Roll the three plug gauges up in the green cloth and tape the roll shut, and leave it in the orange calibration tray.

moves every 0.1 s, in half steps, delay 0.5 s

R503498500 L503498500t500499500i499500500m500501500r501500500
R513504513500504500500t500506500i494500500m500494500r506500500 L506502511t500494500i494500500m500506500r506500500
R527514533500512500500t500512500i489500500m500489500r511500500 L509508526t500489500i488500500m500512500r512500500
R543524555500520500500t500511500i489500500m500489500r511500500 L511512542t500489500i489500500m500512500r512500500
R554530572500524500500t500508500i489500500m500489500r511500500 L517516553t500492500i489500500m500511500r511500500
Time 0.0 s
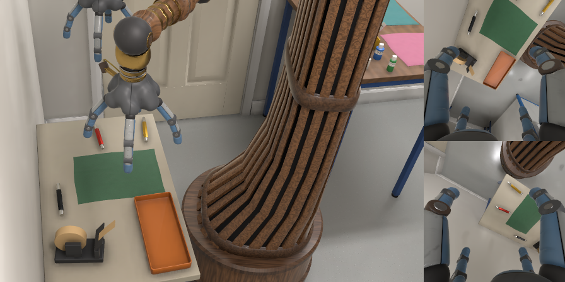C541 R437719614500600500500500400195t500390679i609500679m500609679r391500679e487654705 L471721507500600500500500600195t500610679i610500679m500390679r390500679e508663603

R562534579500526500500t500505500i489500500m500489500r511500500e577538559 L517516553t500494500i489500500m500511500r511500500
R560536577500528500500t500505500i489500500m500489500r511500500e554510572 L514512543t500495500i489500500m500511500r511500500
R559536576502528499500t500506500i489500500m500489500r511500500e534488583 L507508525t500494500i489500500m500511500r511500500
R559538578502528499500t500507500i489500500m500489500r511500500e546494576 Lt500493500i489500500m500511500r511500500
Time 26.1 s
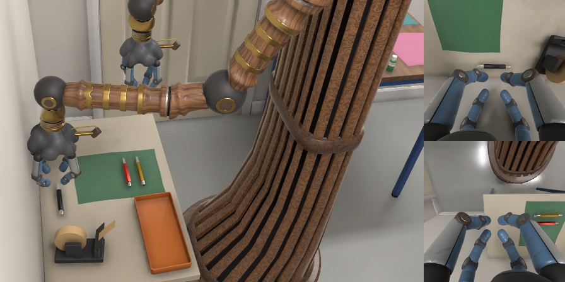C541 R466761612500600500450500414029t500475679i525500679m500524679r475500679e507669705 L416771516493600501588507453041t500533679i533500679m502472678r468502679e525692519

L501498507m493485503r498496501
L514512511
L520540509498502488500m496489502r500501500
L518566503498500494500
L510580497499500498500m502503499
L502578493498500501500m504509498
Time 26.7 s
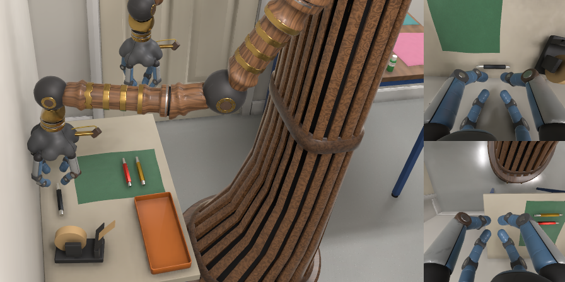C541 R465761612500600500450500414029t500475679i525500679m500524679r475500679e507669705 L417771516493600501587506452044t500533679i533500679m500469679r467500679e525692520

L501564494m504509498
L499546496500500503500m503506499
L500536497
L502526499
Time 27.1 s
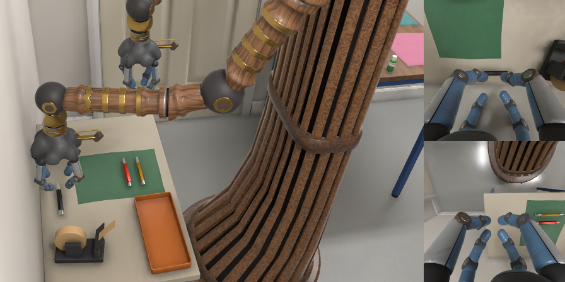C541 R465761612500600500449500414029t500475679i525500679m500524679r475500679e507669705 L419781518497600499587502451056t500533679i533500679m495457681r466499679e524692520

L504512499502500496500m500501500
L507508499502500493500t500497500i497500500m500504500r505501499
L507508499t500492501i491500501m500509500r511501500
L507510499500500497500t500489500i489500500m500512500r512501500
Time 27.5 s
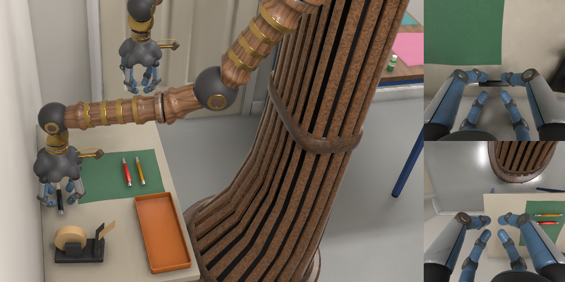C541 R465761612500600500450500414029t500475679i525500679m500524679r475500679e507669705 L418795517496600499587503451047t500533679i533500679m500466679r466499679e520690519

L507510499t500489500i488500500m500512500r511500500
L507510499502500499500t500494497i490500495m500510495r510500495
Lt500486490i479500486m500521486r522500485
Lt500478484i469499477m501532476r534501475
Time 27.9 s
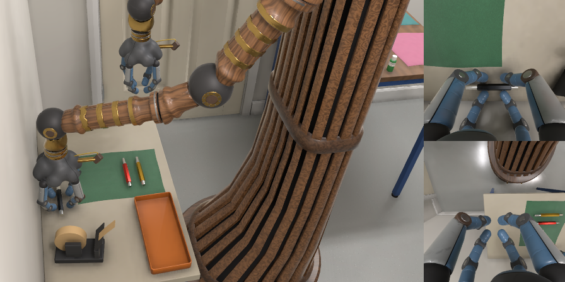C541 R465761612500600500450500414029t500475679i525500679m500524679r475500679e507669705 L418797517499600499587501451044t500531678i532500678m500468679r467499679e517688519

Lt500479486i473497481m504529480r530505479
Li480493486m506525483r526508483
L506496501i481491487m506524484r525510484
L508474501i480490487
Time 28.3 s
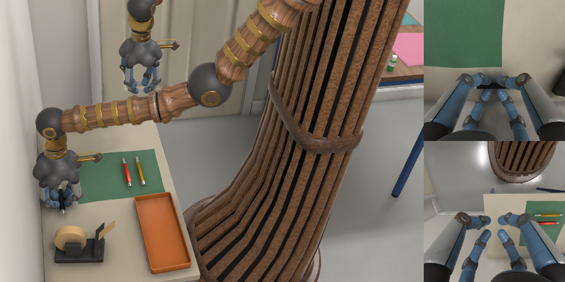C541 R465761612500600500450500414029t500475679i525500679m500524679r475500679e507669705 L419797517499600499587500451022t500521678i519501677m499479678r479498678e516688519

L515450506i480488486r524512483
L531442519
L549452535500498500500i480486486m505523484r524514483
L567474551
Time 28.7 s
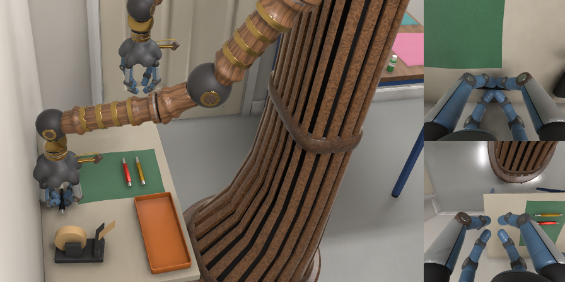C541 R465761612500600500450500414029t500475679i525500679m500524679r475500679e507669705 L419797517500600500587500451014t500518675i513506673m497485674r485495674e517688519

L577496563500496497500t499480487i480485486m506523485r524516483
L583504569500496497500
L581504571502496499500t499480487i480483486r524518483
L581504568
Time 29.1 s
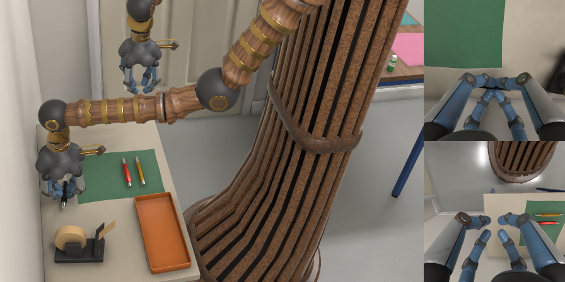C541 R465761612500600500450500414029t500475679i525500679m500524679r475500679e507669705 L422789519499600500587500451013t500517675i513506673m498485673r486495674e524692520

L575510563502498499500t499480486i480482485m507523484r524520482
L559528547
L538544531502498499500t499487492i485488491m504516491r517514489
L519544513t500497498i497497498m501504498r504504498
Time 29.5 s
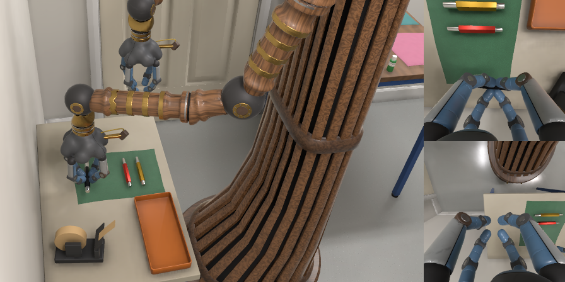C541 R465761612500600500450500414029t500475679i525500679m500524679r475500679e507669705 L437786532500600499588500453013t500517675i513506673m498485674r485495674e540697521

L507532502t500501500i501500500m500499500r499500500
L502514499t500501500i502500500m500499500r499500500
Lt500502500i502500500m500498500r499500500
Lt500503500i503499500m500498500r498500500
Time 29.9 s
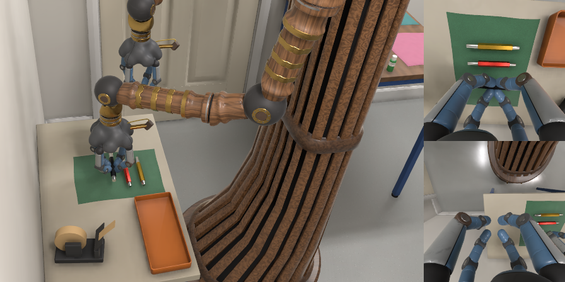C541 R465761612500600500450500414029t500475679i525500679m500524679r475500679e507669705 L453791547500600500589500455013t500517675i513506673m497485674r485495674e553700521

Lt500507501i509498502m501494501r492502501
Lt500508502i511496504m502491503r487504503
Lt500507502i510496504m502491503r489504503
Lt500504502i507496503m502493503r493503503
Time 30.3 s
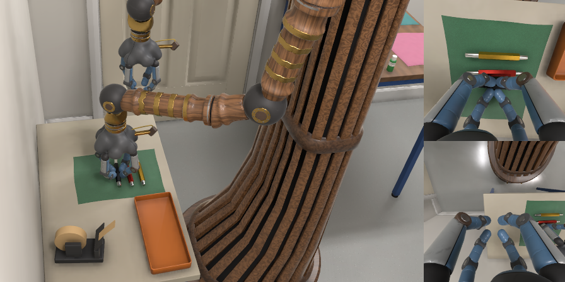C541 R465761612500600500450500414029t500475679i525500679m500524679r475500679e507669705 L454797548500600500590500456016t500519676i515507673m497483674r484495674e552700521

Li505498502m501495502
Lt500501501
Li502499501
Lt500501500
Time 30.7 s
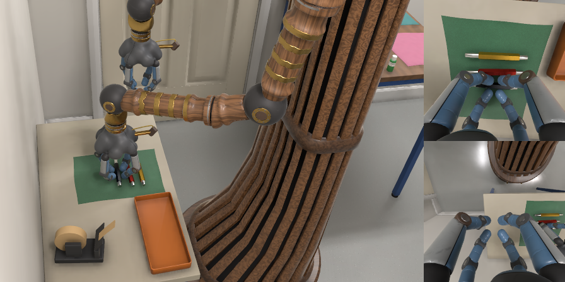C541 R465761612500600500450500414029t500475679i525500679m500524679r475500679e507669705 L454797548500600500590500456031t500527677i524503676m499476676r474497676e552700521

hold
hold
hold
L502500499
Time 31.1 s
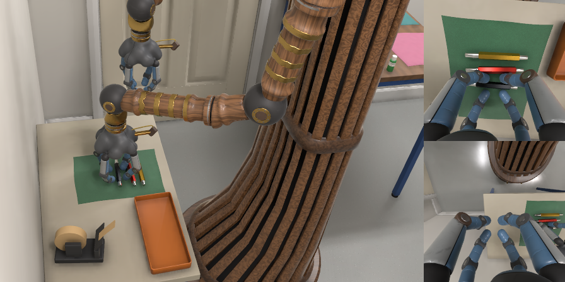C541 R465761612500600500450500414029t500475679i525500679m500524679r475500679e507669705 L454797548500600500590500456040t500530679i530501678m500470678r470499678e552700521

Lr499501500
Lr499501501
hold
Lm500499501
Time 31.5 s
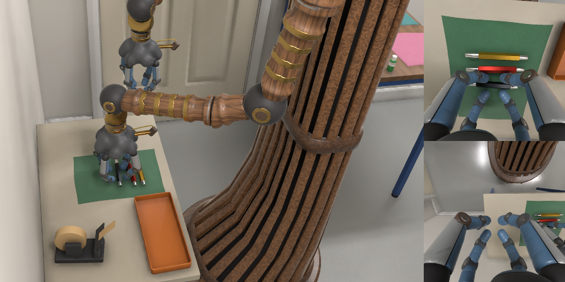C541 R465761612500600500450500414029t500475679i525500679m500524679r475500679e507669705 L454797548500600500590500456041t500531679i530500679m500470678r470499678e552700521

Lr498501501
hold
R507508484 L503486497
R512520461 L503466497i499500500m500501500r500501501
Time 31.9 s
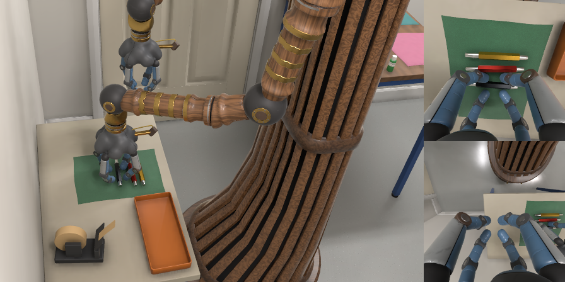C541 R465761612500600500450500414029t500475679i525500679m500524679r475500679e507669705 L454797548500600500590500456041t500531679i530500679m500470678r470500678e552700521

R520532440 L512450496t500496500i495500500m500505500r505500500
R523542424 L528446490500502500500r506499499
R527548416e500550428 L550464485500504500500t500496500i496500500m500504500r505499499
R528548415e505548424 L570492479500504500500t500497498i494500497m500506497r507500497
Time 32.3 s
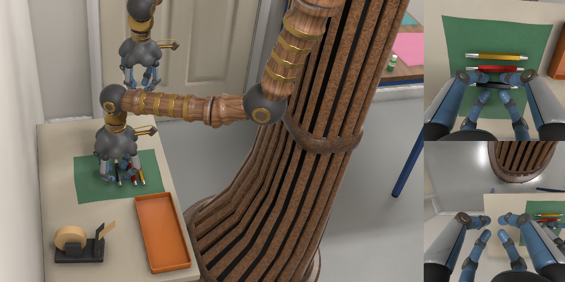C541 R465761612500600500450500414029t500475679i525500679m500524679r475500679e507669705 L454797548500600500590500456041t500531679i530500679m500470679r470500679e552700521

R528548415e505544424 L583508476500506500500t500500501i499500500m500501500r501500500
R525548417e508542424 L586512476500506500500t500498499i496500498m500505498r504500498
R523552427 L582512477499504498500t500491496i487500494m500514494r513500494
R519556441 L578516478499504498500t500500501i502500501m500498501r498500501e565494472
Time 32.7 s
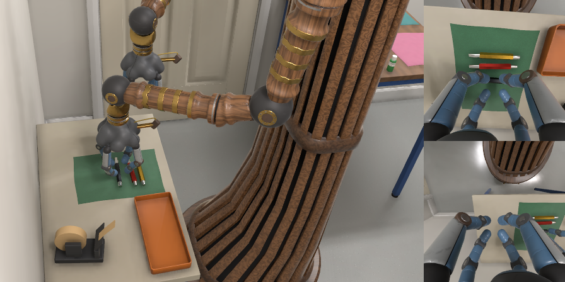C541 R469770598500600500450500414029t500475679i525500679m500524679r475500679e506679691 L458786546500600500589500455034t500527679i526500679m500474679r473500679e560701518

R511560463 L559528483500504500500t500500501i500500501m501500500r500500501
R506560485 L531542490t500504503i508500504m500491504r492500504
R503550497 L510540497m500495502
R500536503 L503530500
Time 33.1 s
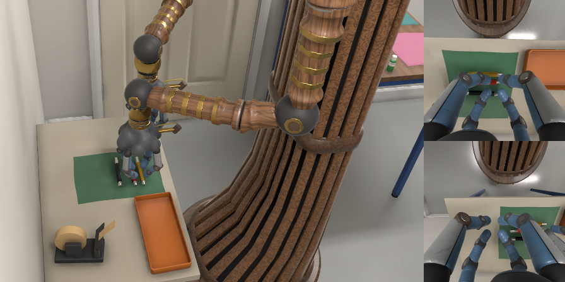C541 R475781580500600501450501414029t500475679i525500679m500524679r475500679e507688674 L476788541500600500587500452026t500525678i522500677m500479677r478500677e577701513

R501518502 L503516500
hold
R501506502
Rt500499501m500502501 Lm500498501
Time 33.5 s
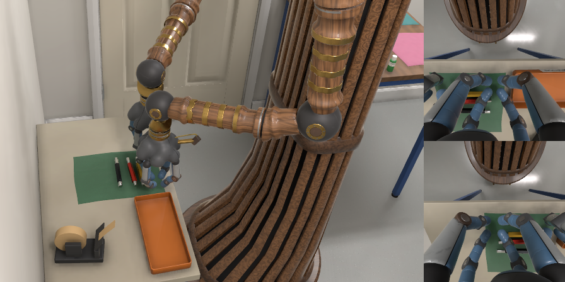C541 R477793573500600501450501414029t500475679i525500679m500524679r475500679e509691666 L486794538500600500586500450024t500524678i521500677m500480677r479500678e584700510

Rt500500501i501500501m500501501 Lt500500501i500500501m500499501r500500501
Rt500504501i496500501m500496501r504500501 L503506500t500496500i496500500m500504500r504500500
Rt500504500 Lt500496500
R501506502t500505500i495500500m500495500r505500500 Lt500495500i495500500m500504500r505500500
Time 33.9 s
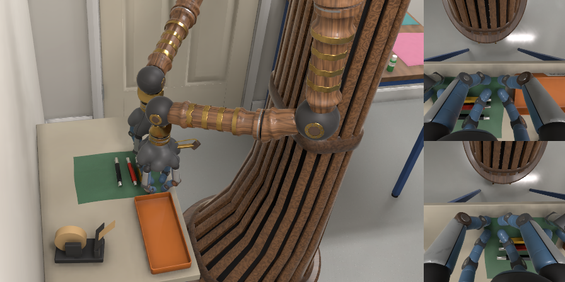C541 R477797573500600500450500414028t500476678i524500678m500524678r476500678e509692665 L486797538500600500586500450027t500523678i524500678m500476678r476500678e583700511

Rt500505500i495500500m500495500r505500500 Lt500496500i496500500m500504500r504500500
Ri495500500m500495500r505500500 Lt500496500i496501500m500504500r504500500
Rt500504500i495500500m499495500r505500500 Lt500496500i495501500m500504500r504500500
R501506504t500504500i495499500m499494500r505500500 Lm499504500r504500500
Rt500503499i495499498m499495498r504500498 Lt500498500i495501500m499505500r504500500
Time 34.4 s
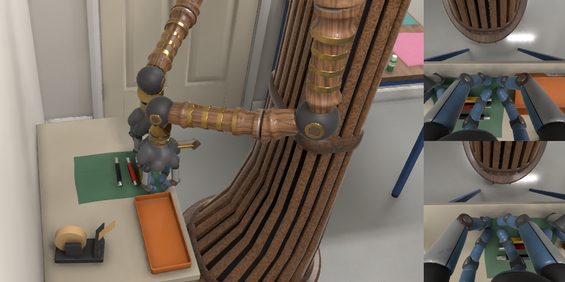C541 R477797573500600500450500414021t500480679i520500679m500520679r480500679e509692665 L485797538500600500586500450020t500519678i521499678m500479678r480500678e583700511

Rt500506497i490499495m499490495r508500495 Lm499505500
R499504506t500509496i487499493m499487493r512500493 L503504495t500498499i496501498m499504498r504500498
R497494505t500508496 L502496493t500494497i491501495m498509495r509500495
R493482504e504500502 L498484494t500491496i488501493m498512493r512500493
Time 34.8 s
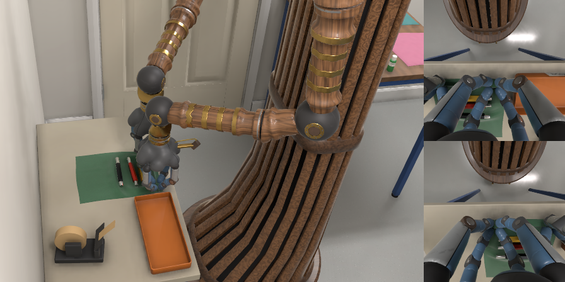C541 R477797572500600499450499414011t500486679i516501679m501516679r485500679e509692666 L485797539499600500586501450011t500514678i516499679m501483679r485500678e583700511

R493476498 L493476498
R496478498 L496478498m500508495
R497486500 L499488498
Lm500509495
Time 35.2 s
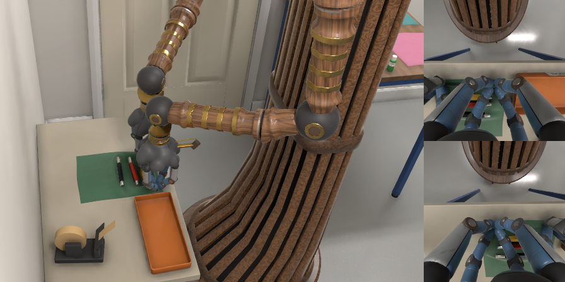C541 R477797573500600500450500414004t500489678i512501678m500513678r488501678e509692666 L485797538500600500586500450006t500512678i513499678m501487678r487499679e583700511

hold
hold
hold
hold
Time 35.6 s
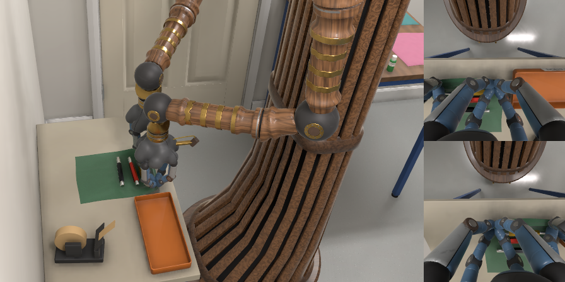C541 R475793573500600500450500414004t500489678i512501678m500513678r488501678e509692666 L484793538500600500586500450002t500510678i511499677m500489677r488499678e583700511

R504500499
R506498498
R504498499
hold
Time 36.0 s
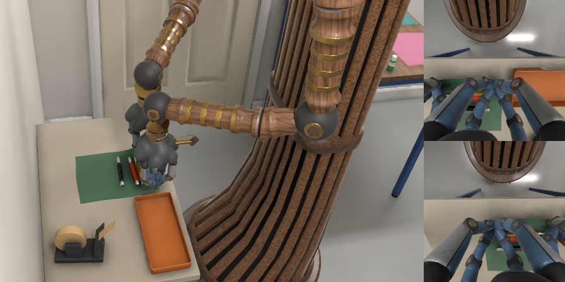C541 R475792573500600500450500414004t500489678i512501678m500513678r488501678e509692666 L484793538500600500586500450002t500510678i511499677m500489677r488498678e583700511

hold
hold
hold
hold
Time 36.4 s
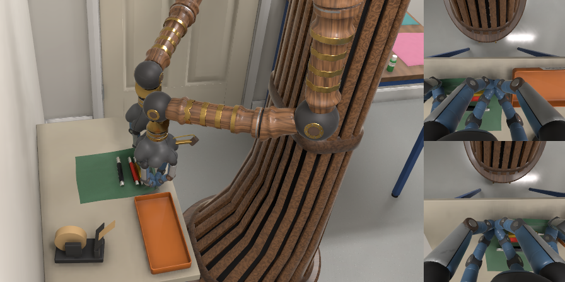C541 R475792572500600500450500414004t500489678i512501678m500512678r488501678e509692666 L484793538500600500586500450002t500510678i511499677m500489677r488498678e583700511

hold
hold
hold
R486484496 L486482496
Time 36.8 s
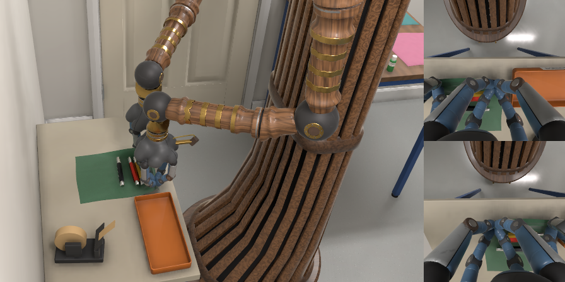C541 R475792573500600500450500414004t500489678i512501678m500512678r488501678e509692666 L484793538500600500586500450002t500510678i511499677m500489677r488498678e583700511

R470468491 L468468493
R456470487 L454470488
R449480485 L446480485
R446492485 L443492484
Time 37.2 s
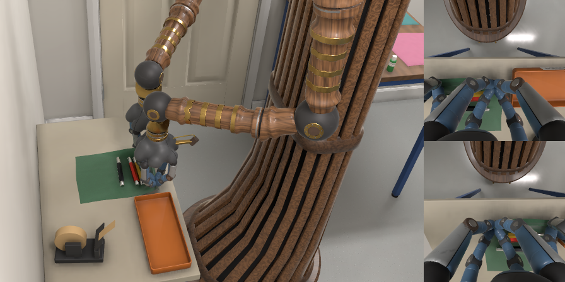C541 R475792573500600500450500414004t500489678i512501678m500512678r488501678e509692666 L484793538500600500586500450002t500510678i511499677m500489677r488498678e583700511

R447502486 L446502485
R453512487e498508463 L453512487
R460520489r511499494 L461518490
R468522490 L467522491
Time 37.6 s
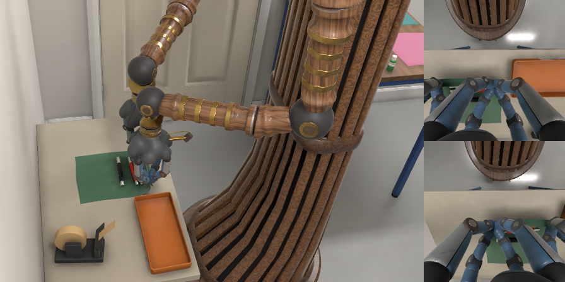C541 R467787570500600500450500414001t500489678i512502678m500510677r488501678e507692662 L476787536500600500586500450002t500510678i511499677m500489677r488498678e576701513

R474520493 L472520492
R483512495 L485512494
R496504498
L501498502
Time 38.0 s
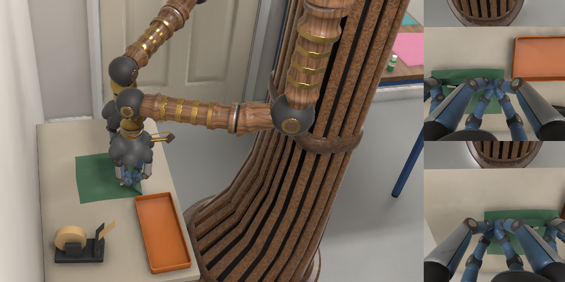C541 R456789567501600500450501414001t500488678i512501678m500510677r488501678e505694654 L465789533500600500586500450002t500510678i511499677m500489677r488499678e565701516

hold
hold
hold
hold
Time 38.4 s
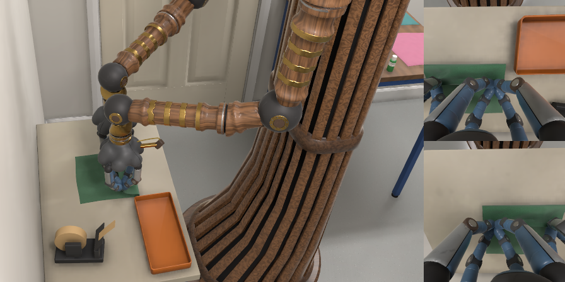C541 R451792566501600501450501414001t500489678i512501678m500510677r488501678e504694651 L460793531500600500586500450002t500510678i511499677m500489677r488498678e561701517

hold
hold
hold
hold
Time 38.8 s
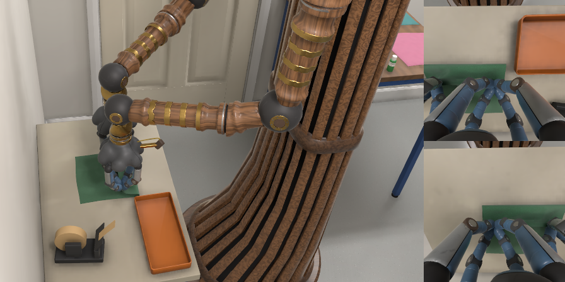C541 R451792566500600500450500414001t500488678i512501678m500510677r488501678e504694651 L460793531500600500586500450002t500510678i511499677m500489677r488499678e561701517

Rt500506496r510499494 Lt500494496m500508495
Rt500501498i496499496m500498498r504499497 Lt500500498i497501497m500502497r505501496
Rt500493500i505499500m500508501r495499500 Lt500508500i507501500m500494500r495501499
Rt500490501i510499501m500513502r490499501 Lt500511501i511500502m500489502r490501501
Rt500490501i510500501r490500501 Lt500511502i510500503r490501502
Rt500495501i507500501r493500501 Lt500506501i507500502
Ri503500500 Lt500502500r497500500
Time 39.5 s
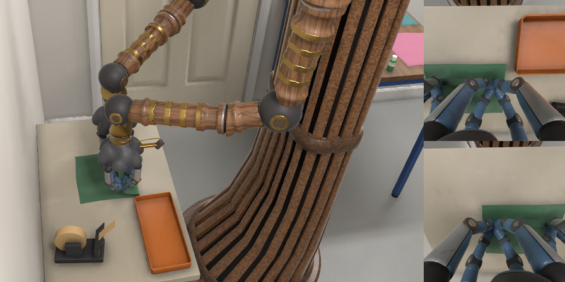C541 R451792566500600500450500414002t500488678i512501678m500510677r488501678e504694651 L460793531500600500586500450002t500511678i511499677m500489677r488499678e561701517

hold
R500492500t500498500i502500500m500502500r498500500 L499492498t500501500i502500500m500497500r498500500
R492472499m500502500 L492472496
R478460495 L477460493t500501500
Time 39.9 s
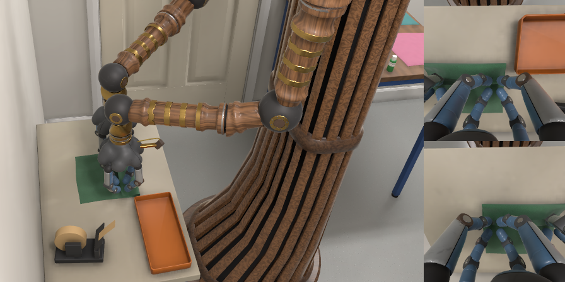C541 R451792566500600500450500414025t500477679i522500679m500522679r478500678e504694651 L460793531500600500586500450025t500523679i522500679m500478679r478500679e561701517

R451474488 L450474486
R431490482e456490461 L427490480
R421500479 L417500477
R418506479 L414502477
R431516482 L428514481
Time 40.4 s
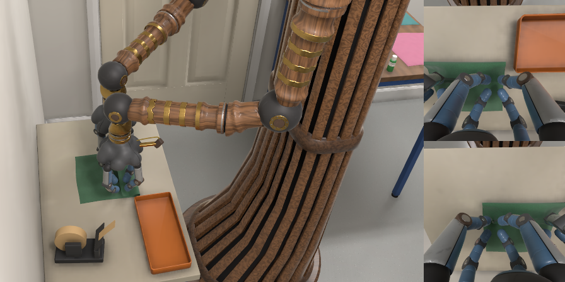C541 R449789566500600500450500414029t500475679i524500679m500524679r476500679e503693651 L458789531500600500586500450029t500524679i524500679m500476679r476500679e560701517

R460538489e470486463 L460538489
R486548496 L486550496
R500540500 L499540498
R501524502 L504524499
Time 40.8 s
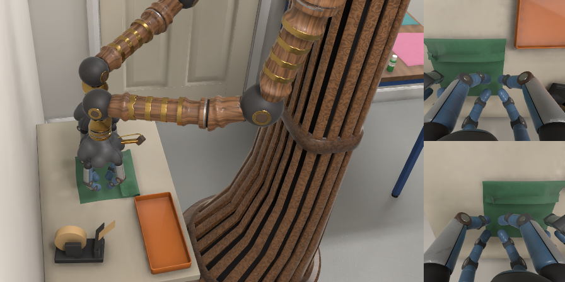C541 R434787562501600501450501414030t500475679i525500679m500524679r475500679e490689643 L442787527500600500586500450030t500524679i524500679m500475679r475500679e542698520

L503510500
R501506502 Li501500500
R501506502m500501500
L504508499t500501501
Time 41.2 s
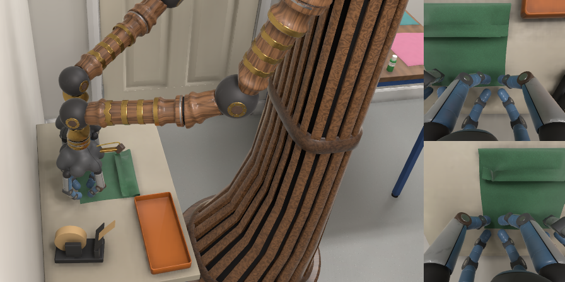C541 R426794559501600501450501414030t500475679i525500679m500524679r475500679e485687637 L433794525501600500586499450030t500524679i524500679m500475679r475500679e534696521

Li502499501
Rt500504500i496500500m500496500r504500500 Lt500496501i496500501m500504501r504500501
R501504502 L504506499
Rt500504500i496500500 L504506499t500495500i495500500m500505500r505500500
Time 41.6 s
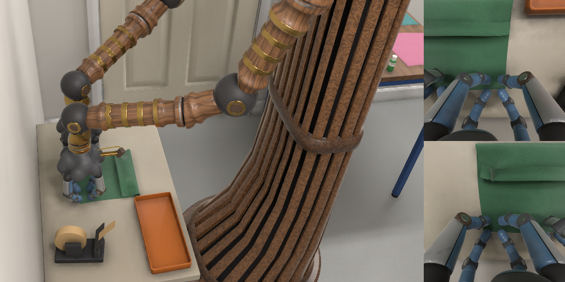C541 R426797559500600500450500414028t500476679i524500678m500524678r476500678e485687636 L433797524500600500586500450029t500524678i524500678m500475678r476500678e533695521

Rt500504500i496500500m500496500r504500500 Lt500495500i494500500m500506500r506500500
Rt500504501i496500501m499496501r504500501 Lt500495500i494500500m500506500r505500500
Rt500504500i496499500m499496500 Lt500495500i494500500m500506500r505500500
Rt500505500i495499500m499495500r505500500 Lt500496500i499500500m500506500r505500500
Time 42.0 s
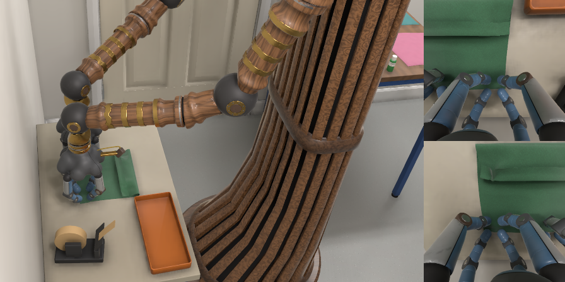C541 R426797559500600500450500414025t500478678i523500678m500522678r478500678e485687636 L433797525500600500586500450025t500521679i523500679m500477679r478500679e533695521

Rt500504500i494499500m499494500r505500500 Lt500497498i494501497m500506497r505500497
Rm499494500r504500500 Lt500493496i489501494m499510494r510500494
R504504505t500503498i495499497m499494497r505500497 Lt500491495i485501492m499513492r513500492
R508490506t500507497i491499495m499491495r509500495 L513490500i487500494
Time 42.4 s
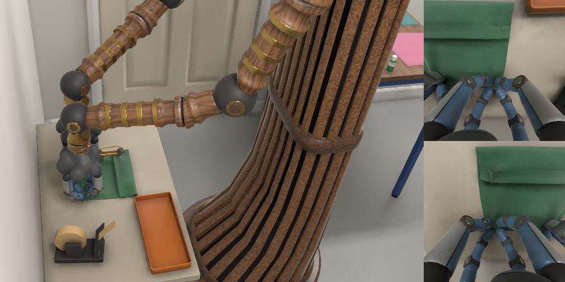C541 R426797559500600500450500414015t500484679i518501679m501518679r483500679e485687636 L433796525500600500586500450011t500514679i517499680m500483680r485500679e533695521

R512470508501500502500t500509496i487500493m499487493r513500493 L521470504r512501494
R522460508499500506500t500508496 L529460507499500506500r512502494
R532462510498500510500i489500494m501490494e561526525 L538462508496500511500
R537466511499500514500t500506497i491500495m501491495r510498495e577530522 L540466508496500514500
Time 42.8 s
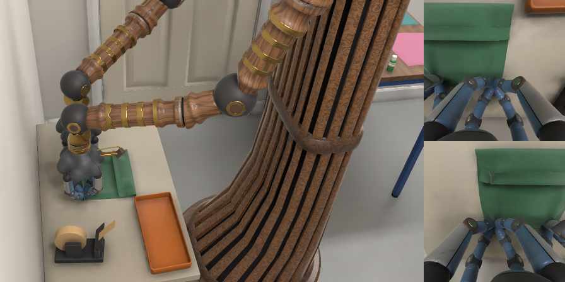C541 R426797559500600499450499414007t500487679i514501680m501514680r487500679e485687636 L433797525500600500586500450004t500511678i513500678m500488678r487499678e533695521

R536470509497500515500t500505498i492500496m501493496r509498496e572526521 L538470508496500514500
R533474509497500515500t500504498i493500497m501494497r508498496e553516527 L535476508496500514500
R530478509499502514500t500504498i494500497m501495497r507498497e535506533 L532478507497500513500
R522484508499500508500t500503498i496500498m500496498r505498497e516502526 L522484505498500510500
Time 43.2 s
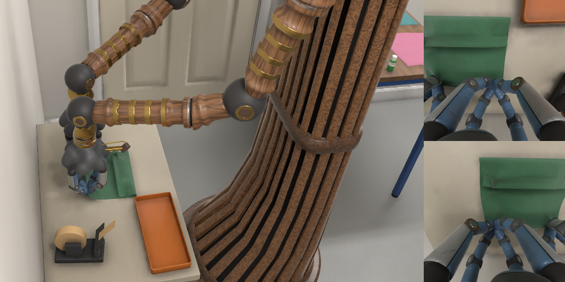C541 R429790561496600498450497414002t500490678i512500678m499512678r488502678e495692641 L438790526496600499586503450002t500510678i512500678m499488677r488498678e544698520

R511494504t500502499m500497498r504498498e503500510 L511492501
Ri497500499m500497499
Rt500502499i498501499m500497499r503498499
R503498500t500502499m500498499 L503500500
